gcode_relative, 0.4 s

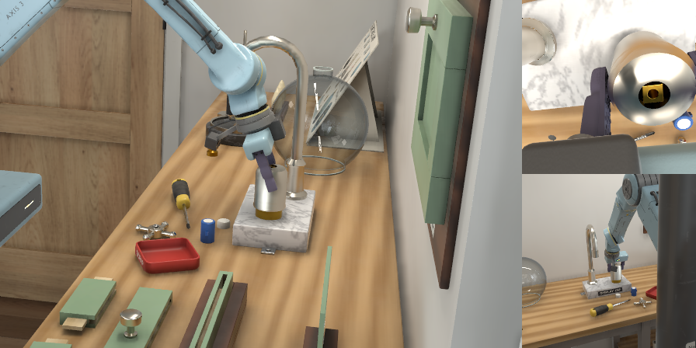R 675 47 950, 38 2 -92, 3 -100 0, 56. Base. Camera 791 -1356 1415, -9 94 -32, 99 12 6

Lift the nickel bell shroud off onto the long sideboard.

G91 G1 X2.8 Y-7.9 Z74.5 A0.0 B0.0 C-0.5 S46.5
